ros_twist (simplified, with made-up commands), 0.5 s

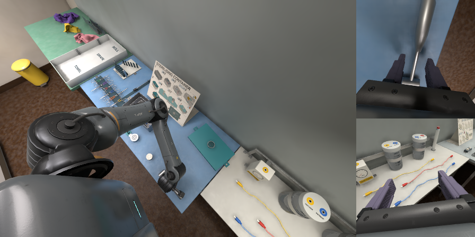R 276 -325 280, 81 -48 -35, -43 -88 21, 94. L 156 89 35, 0 0 -100, -99 -15 0, 45. Base. Head 57 64. Camera 194 52 927, 25 37 -89, 84 -55 0

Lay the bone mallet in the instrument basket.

right_twist: {linear: {x: 0.000, y: 0.000, z: 0.000}, angular: {x: 0.00, y: 0.00, z: 0.00}}
right_gripper: {position: 0.094}
left_twist: {linear: {x: -0.001, y: 0.000, z: -0.033}, angular: {x: -0.01, y: 0.01, z: -0.01}}
left_gripper: {position: 0.005}
cmd_vel: {linear: {x: 0.000, y: 0.000}, angular: {z: 0.000}}
head: {pan: 0.00, tilt: 0.00}
